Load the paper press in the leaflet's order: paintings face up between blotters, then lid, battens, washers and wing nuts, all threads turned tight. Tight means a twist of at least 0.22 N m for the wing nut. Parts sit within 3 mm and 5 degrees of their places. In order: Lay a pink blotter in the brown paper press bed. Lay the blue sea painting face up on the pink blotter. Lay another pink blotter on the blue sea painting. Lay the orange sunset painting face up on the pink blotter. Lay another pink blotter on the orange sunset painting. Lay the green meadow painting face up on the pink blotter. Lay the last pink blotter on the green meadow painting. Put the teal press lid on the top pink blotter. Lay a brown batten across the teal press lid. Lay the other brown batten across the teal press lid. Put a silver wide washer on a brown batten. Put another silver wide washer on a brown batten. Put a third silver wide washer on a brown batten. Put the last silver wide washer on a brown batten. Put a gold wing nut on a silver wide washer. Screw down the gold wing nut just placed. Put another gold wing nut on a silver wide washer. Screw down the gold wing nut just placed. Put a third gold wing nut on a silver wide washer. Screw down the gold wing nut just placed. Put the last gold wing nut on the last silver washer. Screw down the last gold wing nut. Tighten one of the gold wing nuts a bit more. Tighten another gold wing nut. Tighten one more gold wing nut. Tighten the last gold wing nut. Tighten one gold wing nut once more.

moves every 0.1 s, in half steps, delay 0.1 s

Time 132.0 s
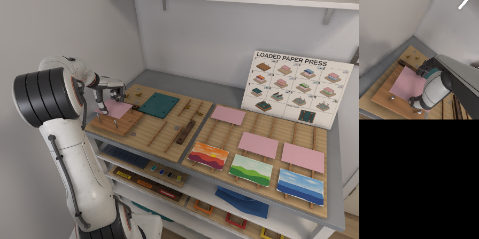C541 R411655462501600501543499590083t520514677i534616678m509620678r486560579l469559572e436557338

hold
hold
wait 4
R501510502498502501500
R502524506497504500500
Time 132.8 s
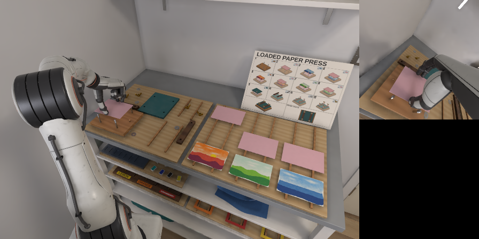C541 R411655462501600501543499590083t520514677i534616678m509620678r486560579l469559572e437557338

R501538504
R500546500
R502544499
R503536497
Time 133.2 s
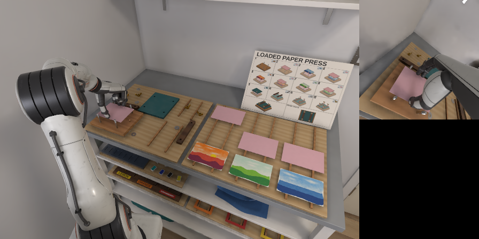C541 R411663463501600499545500589083t520514677i534616678m509620678r486560579l469559572e435559342

R503524497
R502516499
R500508497
Rr499501500
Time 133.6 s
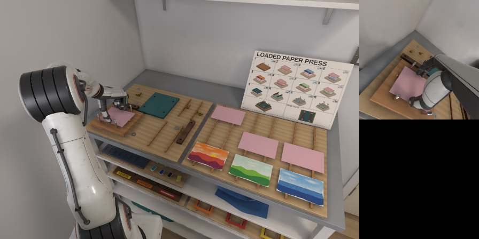C541 R412670463501600500545500589083t520514677i534616678m509620678r486560579l469559572e434560344

Rt502517499i499493500m500492499r500500502l501499502
Rt502506500i499500500m500497500r500498509l501497508
Rt501498500i500505500m500501500r500498508l501498508
Rt501497500i500506500m500501500l501498509
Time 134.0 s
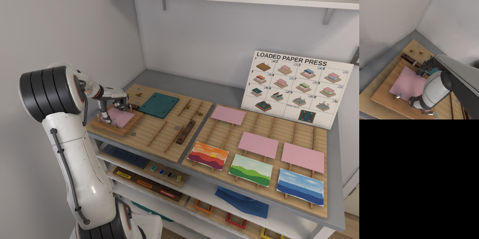C541 R411670463501600500545500589083t520514677i534616678m509621678r486559583l469558575e434560344

Rt500496500m500501500r500498505
Rl500500503
Rt500499500r500500503l500500501
Rr500501502
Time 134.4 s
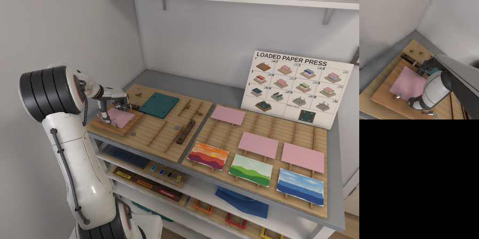C541 R411670463501600500545500589089t521511677i534622678m509622678r486556591l470556584e434560344

hold
Rr500500501
R502494499m500501500
R503478497
R505456496
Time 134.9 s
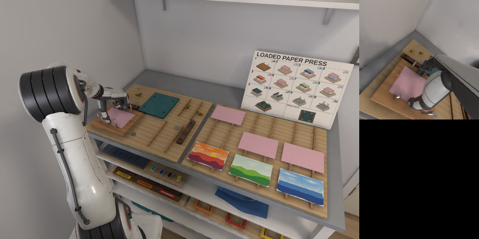C541 R411669463501600500545500589090t521511677i534622678m509622678r486557593l470556585e434560344

R510430494
R521414490
R541416477i500499500m500499500
R565430465
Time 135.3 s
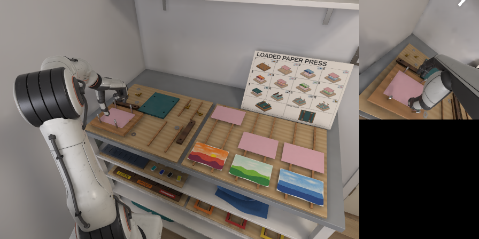C541 R414654462501600500545500589090t521511677i534622678m509622678r486557593l470556585e437558338

R584460453
R593490451
R597506447
R596510448
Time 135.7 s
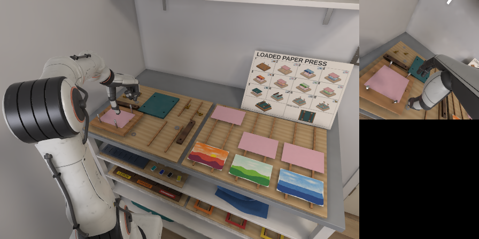C541 R433647452500600500545500589089t521511677i534621678m509622678r486557593l470556585e443554324

R596510448
R596510448
R596510448
R594510450
